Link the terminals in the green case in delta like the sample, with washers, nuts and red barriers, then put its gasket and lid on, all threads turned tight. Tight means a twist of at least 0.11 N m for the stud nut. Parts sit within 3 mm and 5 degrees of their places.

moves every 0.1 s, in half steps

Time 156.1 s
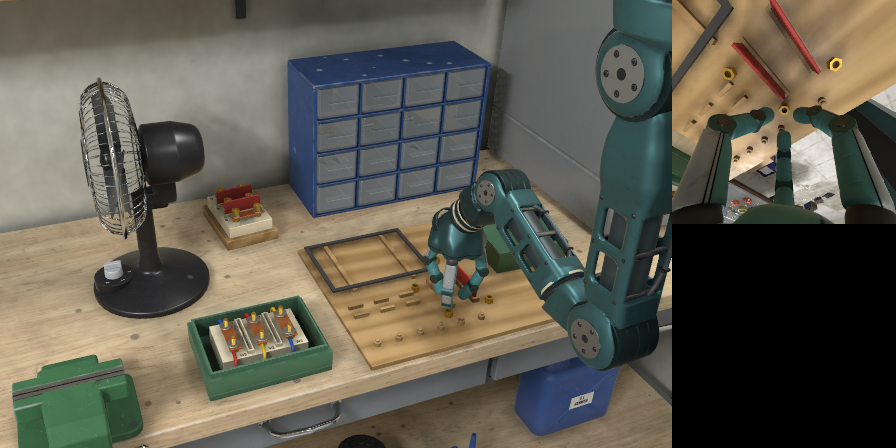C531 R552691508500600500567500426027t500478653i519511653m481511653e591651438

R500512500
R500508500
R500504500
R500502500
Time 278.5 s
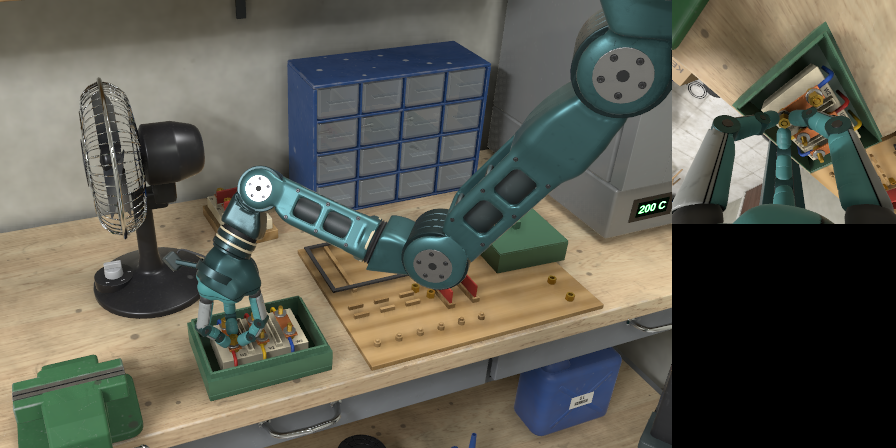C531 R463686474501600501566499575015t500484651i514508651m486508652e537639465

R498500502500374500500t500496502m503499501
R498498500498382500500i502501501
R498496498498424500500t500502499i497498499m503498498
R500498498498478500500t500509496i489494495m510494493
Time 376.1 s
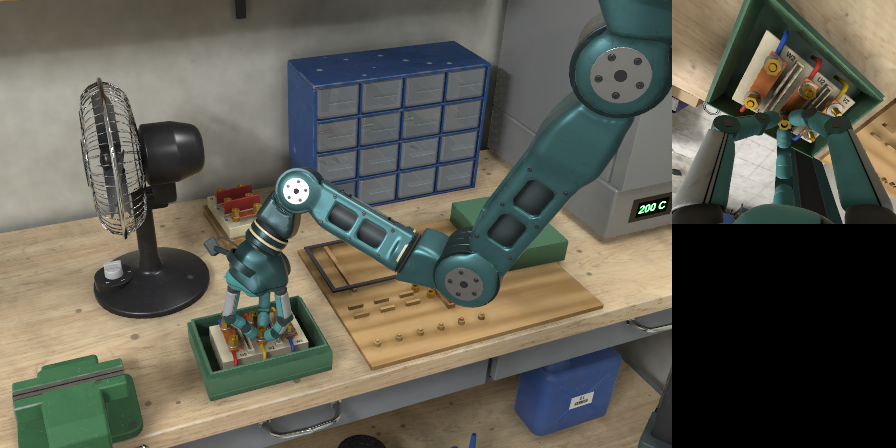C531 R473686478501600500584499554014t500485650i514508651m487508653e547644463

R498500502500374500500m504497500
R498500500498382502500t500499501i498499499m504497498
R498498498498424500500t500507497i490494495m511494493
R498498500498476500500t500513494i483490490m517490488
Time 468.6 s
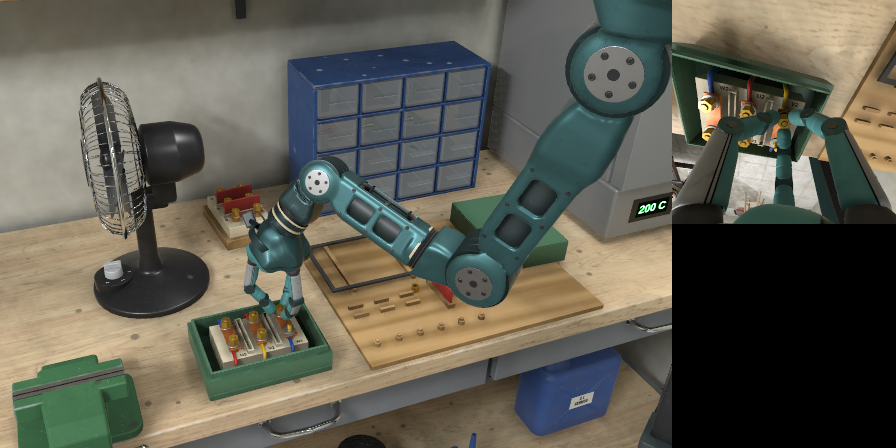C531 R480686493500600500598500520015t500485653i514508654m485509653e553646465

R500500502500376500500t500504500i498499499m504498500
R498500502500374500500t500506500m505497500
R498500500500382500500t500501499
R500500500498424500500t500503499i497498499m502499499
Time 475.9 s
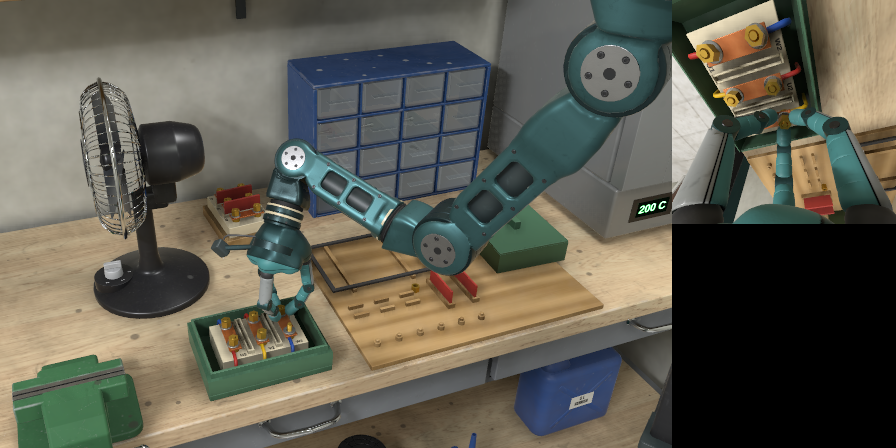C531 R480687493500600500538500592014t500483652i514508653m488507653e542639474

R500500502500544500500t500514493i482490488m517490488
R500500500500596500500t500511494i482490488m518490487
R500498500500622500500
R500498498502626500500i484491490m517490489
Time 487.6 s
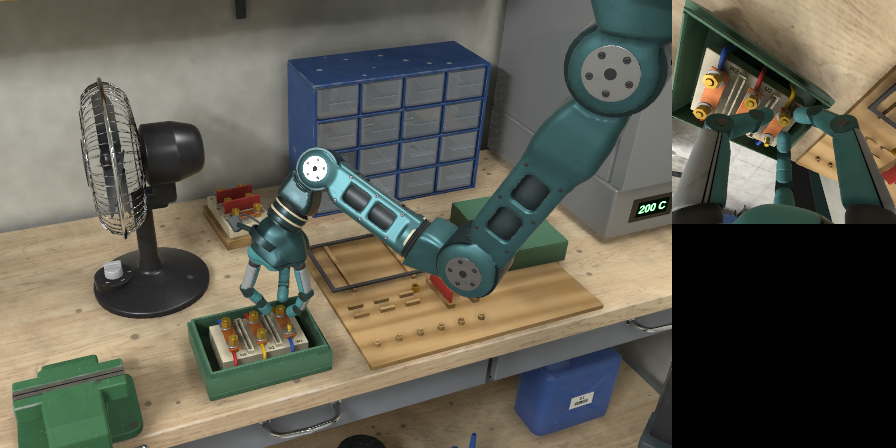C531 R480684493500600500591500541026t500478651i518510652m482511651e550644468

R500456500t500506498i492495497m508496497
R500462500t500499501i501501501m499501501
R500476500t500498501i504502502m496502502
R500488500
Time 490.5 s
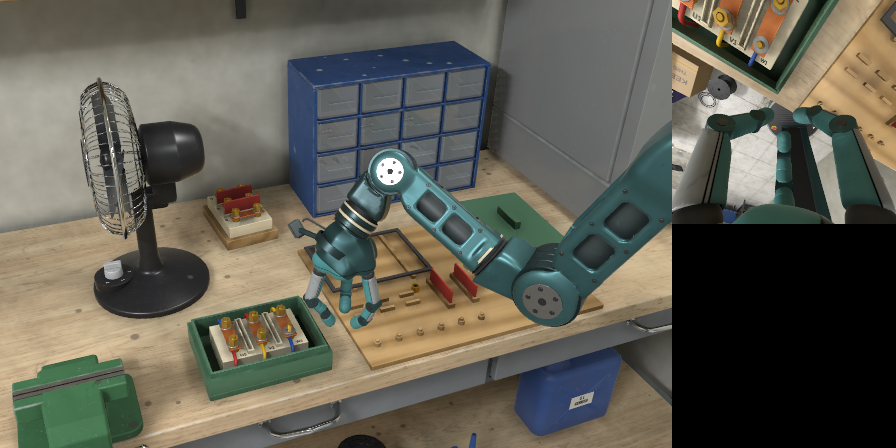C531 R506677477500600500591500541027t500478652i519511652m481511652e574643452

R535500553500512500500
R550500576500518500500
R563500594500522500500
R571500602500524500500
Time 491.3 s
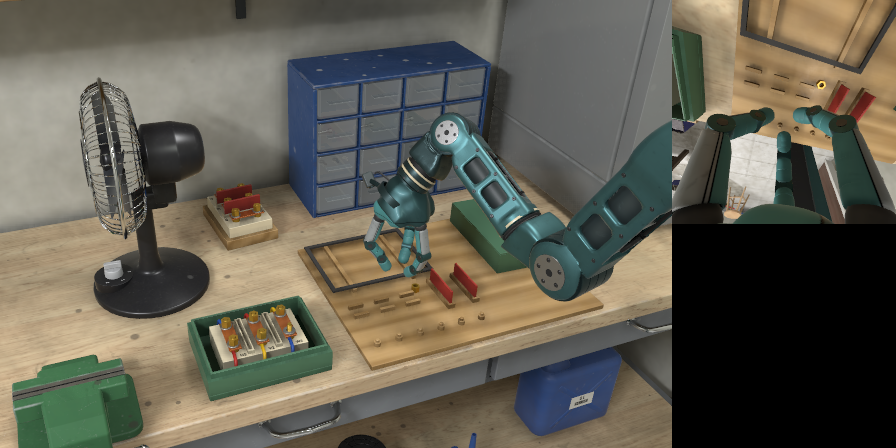C531 R531677514500600500599500511027t500478652i519511652m481511652e583643463

R558532585500522500500
R543552565502520500500
R526564537502516498500
R511560516502512498500
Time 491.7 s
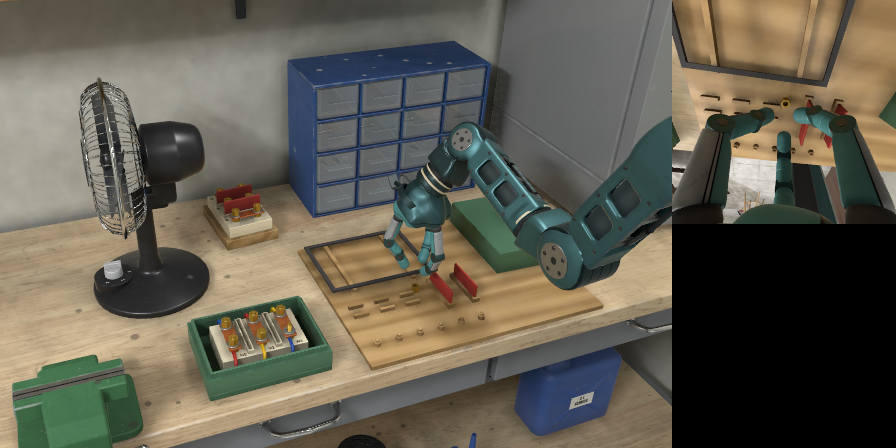C531 R539688526500600500600500498027t500478652i519511652m481511652e586642468

R504544503
R500528500
R500512500
hold
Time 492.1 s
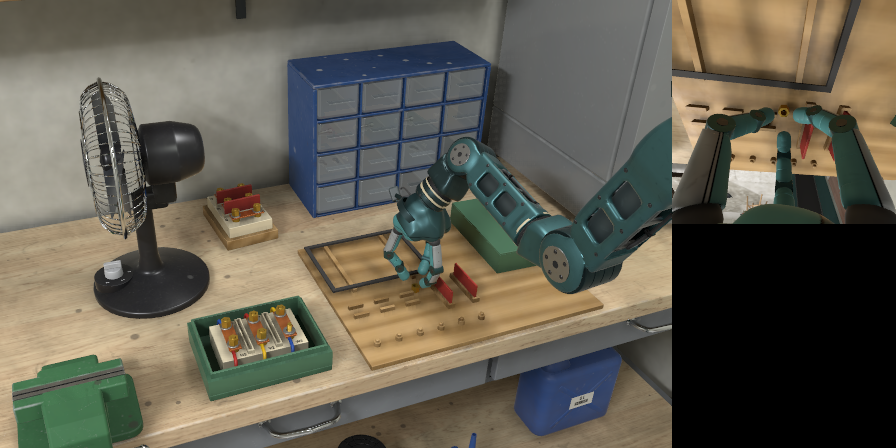C531 R540693526500600500600500497027t500478652i519511652m481511652e587642467

hold
hold
hold
R498506500
R498512502
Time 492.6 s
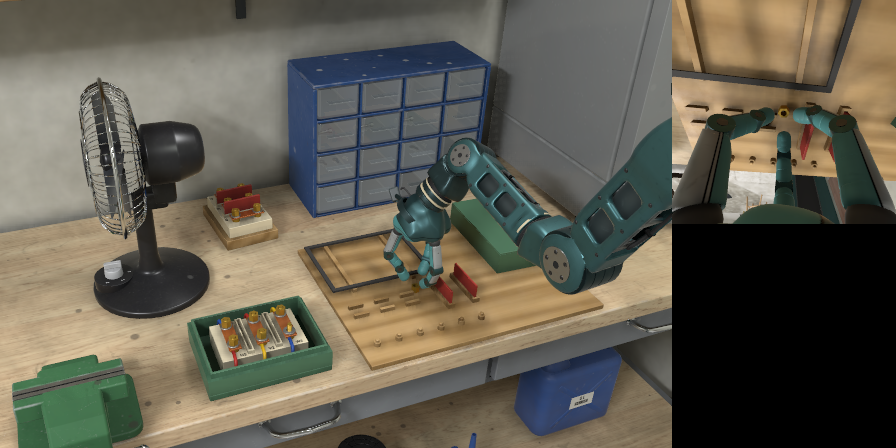C531 R539694526500600500600500497027t500478652i519511652m481511652e587642467

R498514502
R498514502
R498516502
R500516500
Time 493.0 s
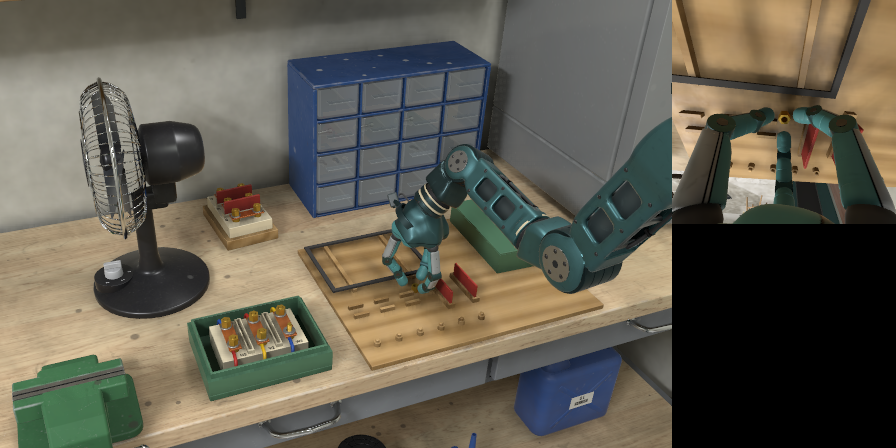C531 R539697526500600500600500497027t500478652i519511652m481511652e587642467

R500516500
R500516500
R500510500
hold
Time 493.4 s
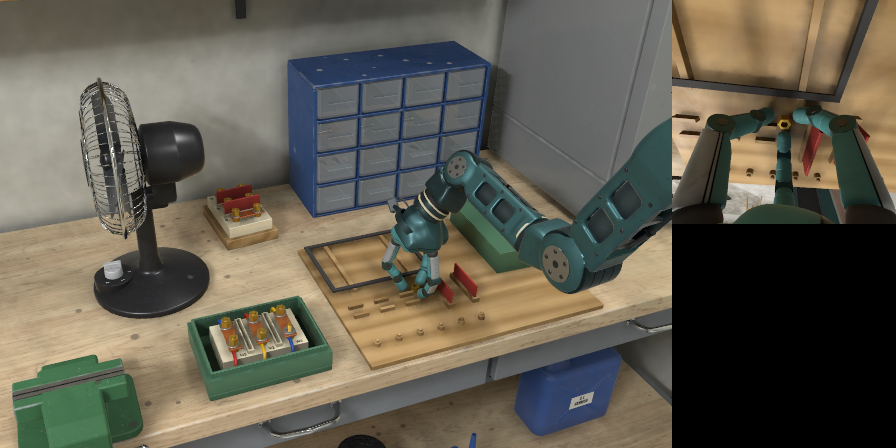C531 R539699526500600500600500497027t500478652i519511652m481511652e587642467

Rt500502500i498499500m502499500
R500502500498502500500t500504500i496498500m504498500
hold
Rt500504500i496498500m504498500
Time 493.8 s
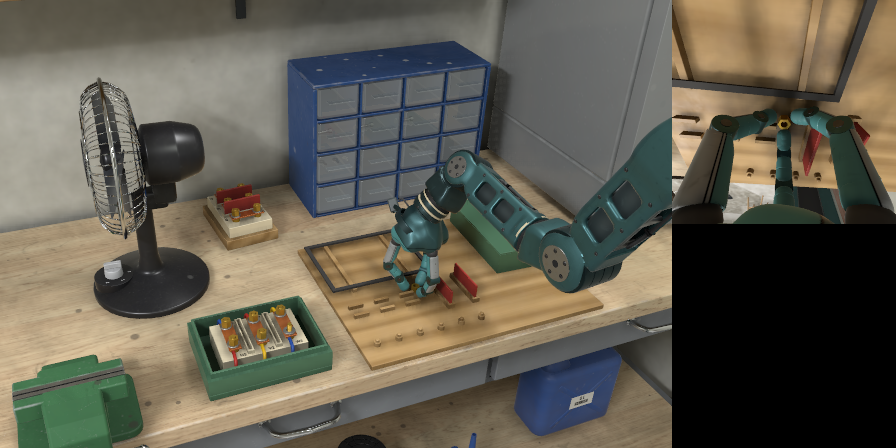C531 R539699526500600500600500496020t500482652i516509652m484509652e587642467

Rt500504500i496498500m504498500
Rt500504500i496498500m504498500
Rt500504500i496498500m504498500
Rt500504500i496498500m504498500
Rt500500499i499499500m501499500
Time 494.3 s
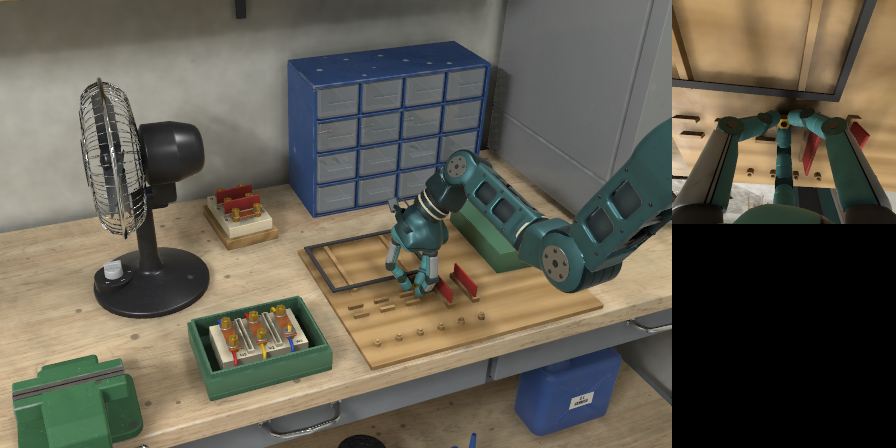C531 R539699526500600500600500496012t500486653i512507653m487507653e587642467

Rt500503498i495497497m505497497
Rt500506497i492495495m508495495
R500498500
R500490500
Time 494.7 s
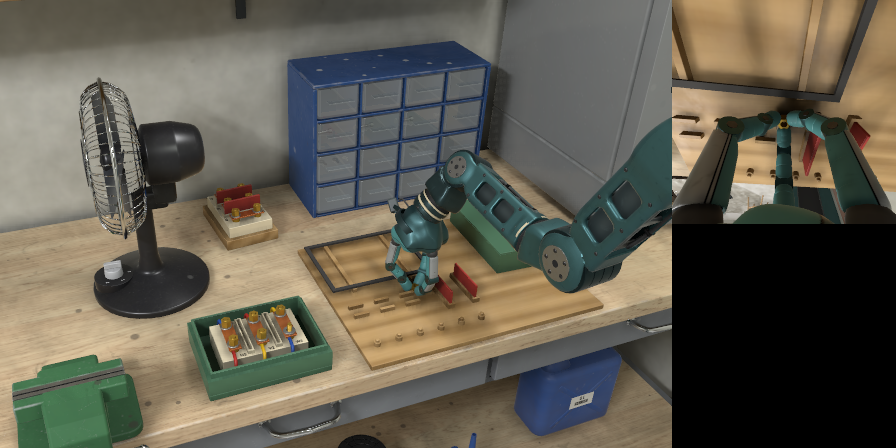C531 R539699526500600500600500496010t500487652i511506652m488507652e587642467

R500482500
R500480500
R500482500
R500484500
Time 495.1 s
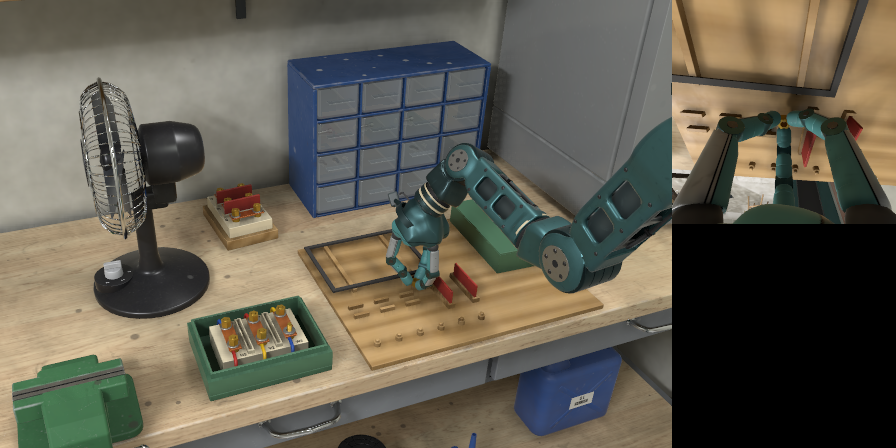C531 R539695526500600500600500496010t500487652i511506652m488507652e587642467

hold
hold
hold
hold
hold
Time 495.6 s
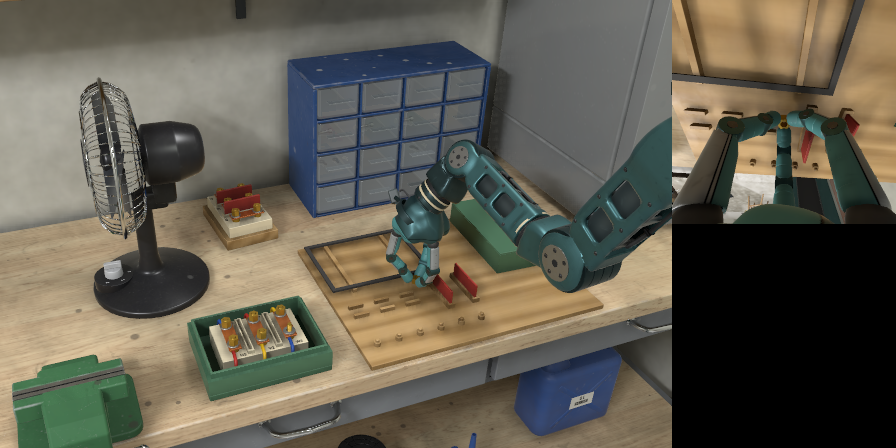C531 R539694526500600500600500496010t500487652i511506652m488507652e587642467

R500484500500492500500
R496464497500482500500
R486436489502468500500
R470420474500456500500
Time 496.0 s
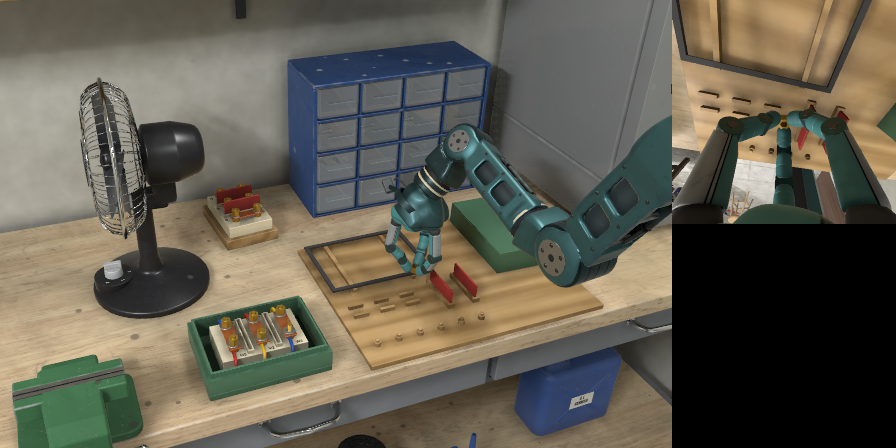C531 R537685525500600501599500512010t500487652i511506652m488507652e586641469

R441428453500446500500
R416452434498442500500
R402478422498440500500
R399492417498440500500
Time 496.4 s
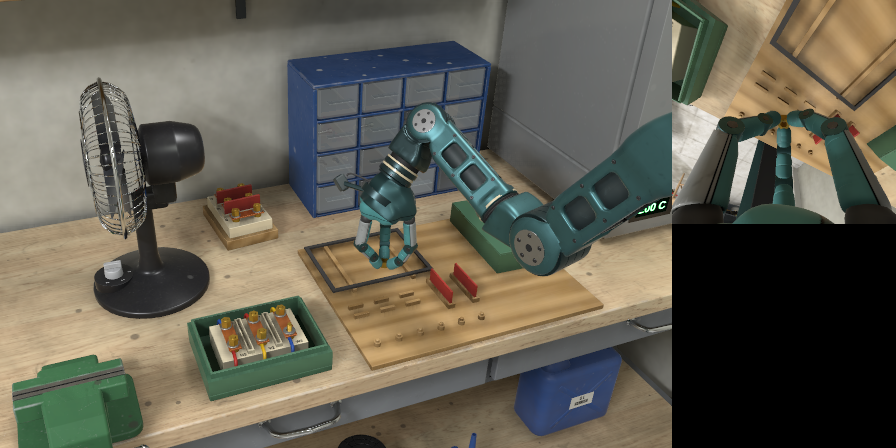C531 R521677511500600500586500551010t500487652i511506652m488507652e576637471

R399500417500440500500
R399500417500440500500
R402500420500442500500
R406500422498444502500
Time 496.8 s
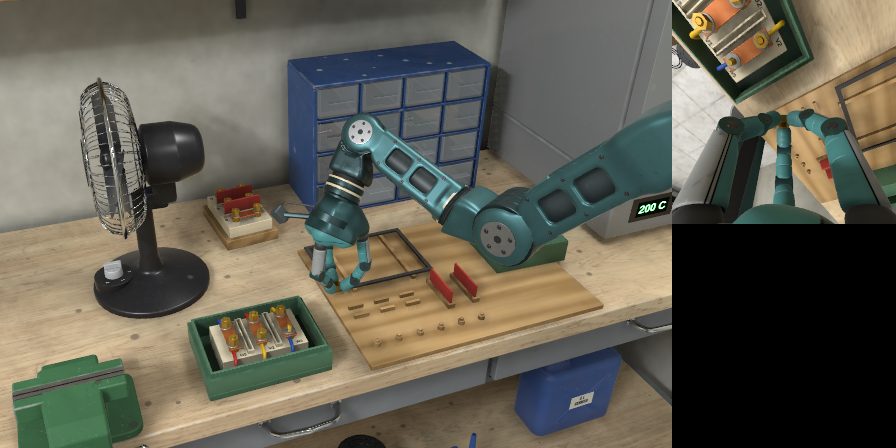C531 R500677495501600501558499582010t500487652i511506652m488507652e562631468

R416502432498450502500
R429504443500458502500
R446508458500468502500
R463514469500476500500
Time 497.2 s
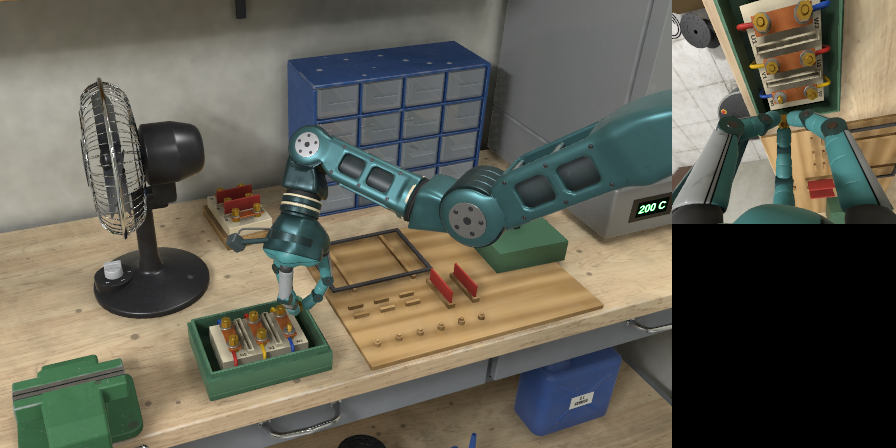C531 R486678484500600500533500594010t500487652i511506652m488507652e550622466

R478518484500484500500
R491520492
R498516498500496502500
R500510500
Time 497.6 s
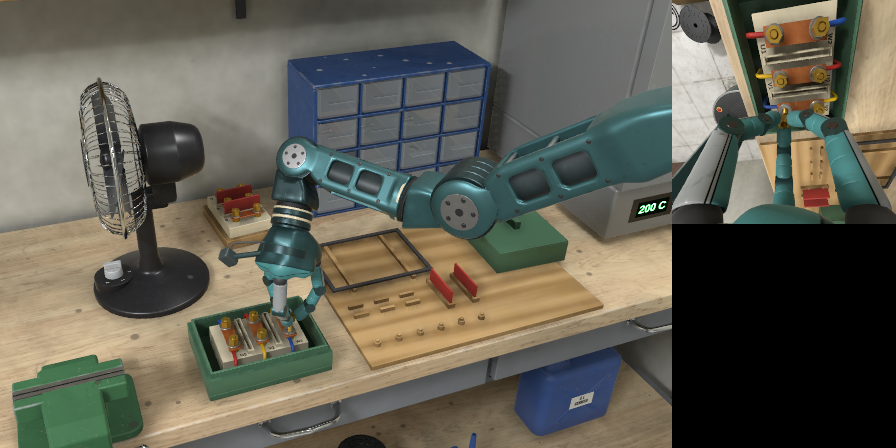C531 R484682482500600500527500596010t500487652i511506652m488507652e546619466

hold
R500502502
hold
R500500500
hold
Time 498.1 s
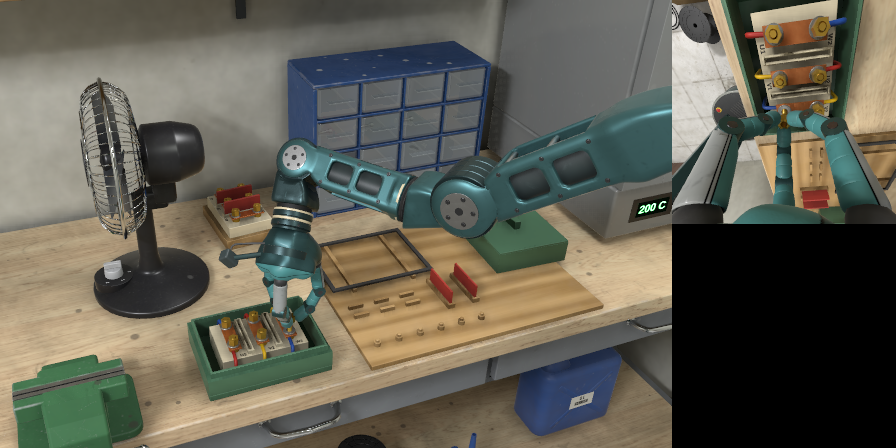C531 R484682482500600500527500596010t500487652i511506652m488507652e546619466

hold
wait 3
R500504502
R500508502
R500510502
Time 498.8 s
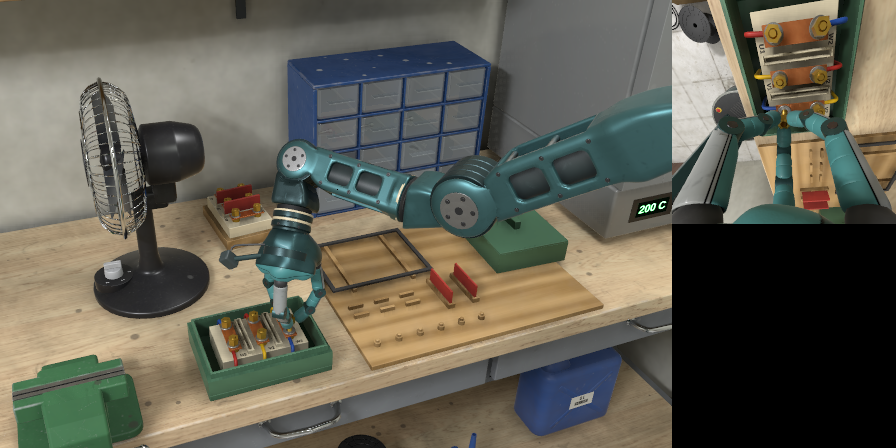C531 R484683482500600500527500596010t500487652i511506652m488507652e546619466

R500510500
R500508500
R500508500i494495496m506495496
R500508500
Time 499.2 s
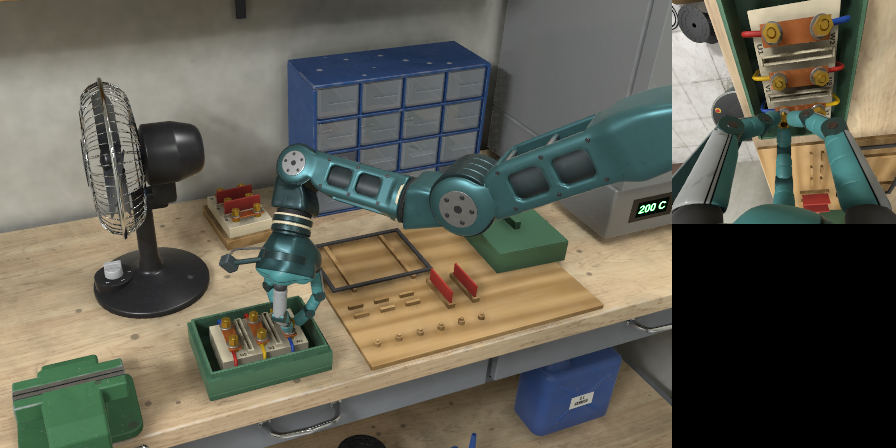C531 R484685482500600500527500596010t500487652i511506652m489507652e546618467

R500508500
Ri494495497m506495497
Ri494495497m506495497
Ri494495497m506495497
Ri493495496m506495496
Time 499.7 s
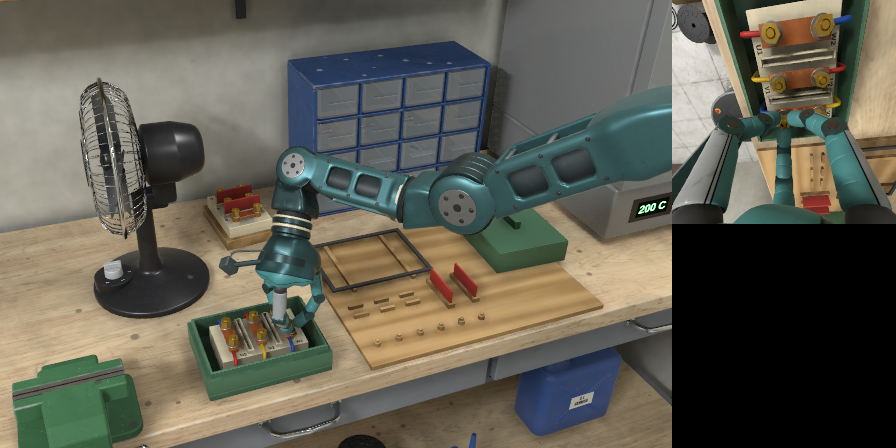C531 R484686482499600500527500596010t500487652i512507652m489507652e546618467

R502502500500508500500t500507497i491493495m508494496
R502504500500548498500t500511494i486490491m514491491
R502504500500592498500t500513493i483489489m516489490
R502504500500618500500i484489489m516489489
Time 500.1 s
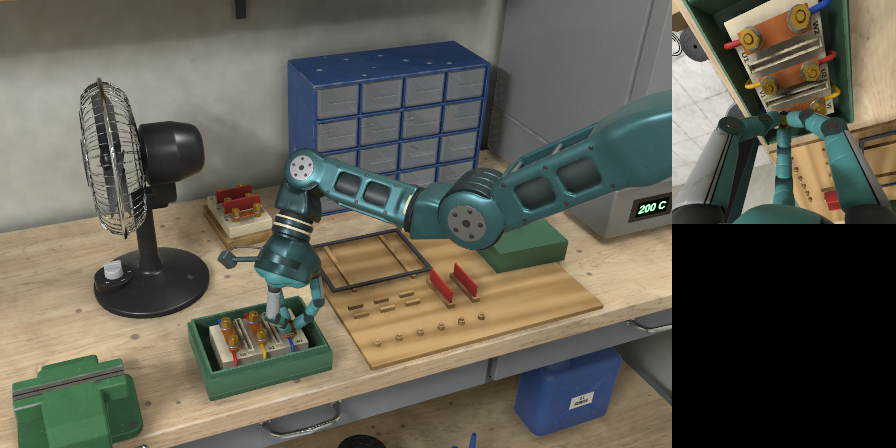C531 R484686483501600501555499584008t500487651i511506651m489506651e550624464

R502504500500626502500t500511495i487491492m513491492
R502504498500628502500t500504498i495497497m505497497
R502502498500618500500t500499500i501500500m499500500
R500502498500538500500t500499500m499501500
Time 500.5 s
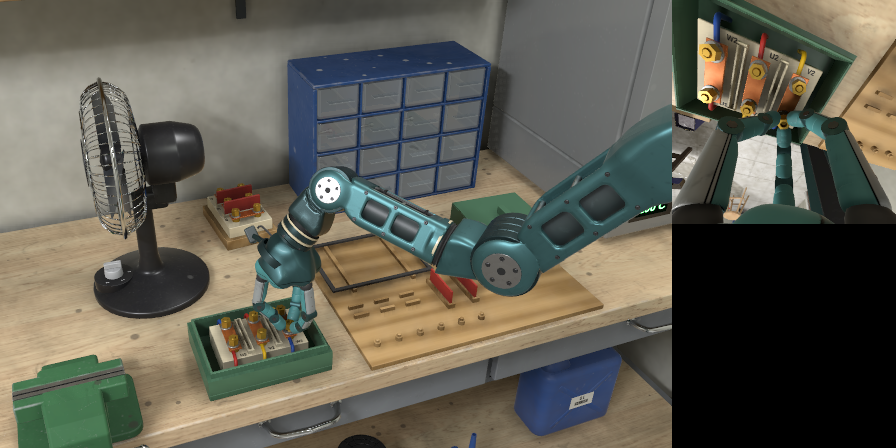C531 R484686482501600500599500513010t500486652i512507652m489507651e560635455

R500504500500446500500t500499500i501501500m498501500
R500502502500390500500t500498499i501501499m498501500
R498500502500376502500t500499500i501500500m500500501
R498498502500374502500i501501501m502499501
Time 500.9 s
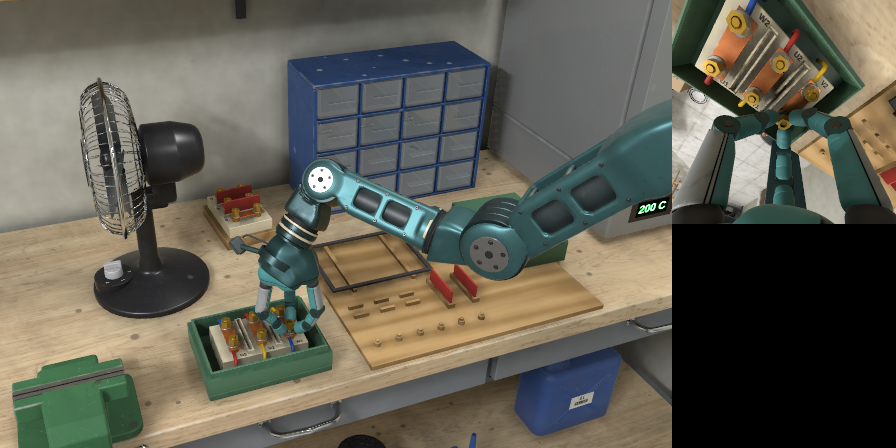C531 R484686482501600500576499565015t500483652i514508652m487508652e555630461

R496498499500380502500t500499501i501501501
R496496497498420502500m504498500
R498498498498470500500t500501500i499499500m501499500
R500500502500538500500t500506497i492495496m508495495
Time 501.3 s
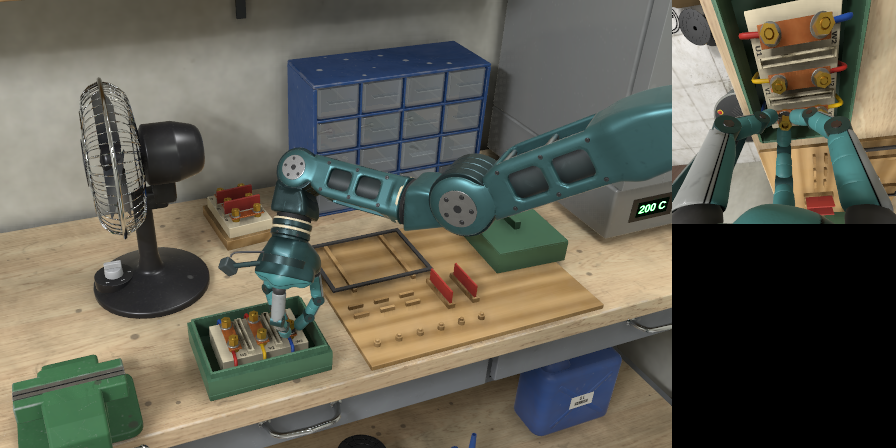C531 R484686482500600499529501596016t500483653i515508653m488507653e546618467

R500500502502590500500t500512495i485492492m515491491
R500500500500620500500t500514493i482490489m520489487
R500498498500626500500t500510495i487493492m515491490
R500498498500626500500t500503498i495497497m506497497
